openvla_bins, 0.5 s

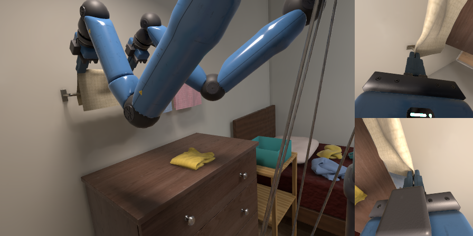R -208 -218 863, -51 54 67, -51 -82 28, 7. L -351 -180 725, -51 55 67, 51 81 -28, 2. Base. Camera 558, -10 -98 -18

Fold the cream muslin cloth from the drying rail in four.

139 117 113 138 126 138 13 138 117 114 138 125 138 0 128 128 128
